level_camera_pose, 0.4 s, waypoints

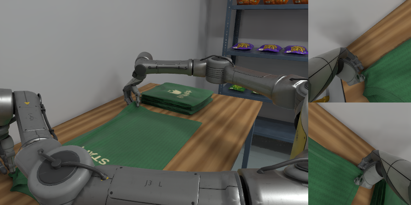R -101 444 1121, 21 97 -13, -83 25 50, 19, tips 16 33 134, 25 68 135, 6 68 135, -11 69 131. L -437 440 592, 21 97 -13, 83 -25 -50, 16, tips 16 -35 134, 25 -67 135, 7 -66 135, -11 -67 131. Base. Camera 475, 0 36 93, 100 0 0
R475611530521597487417525550019t500500500i500500500m500500500r500500500 L391610398521597487583475450016t500500500i500500500m500500500r500500500 B500500500

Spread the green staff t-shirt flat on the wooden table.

R474611531520597488417523551028t499495500i500506500m500506500r500506500 L390610399521597487583475450024t499505500i500494500m500495500r500494500
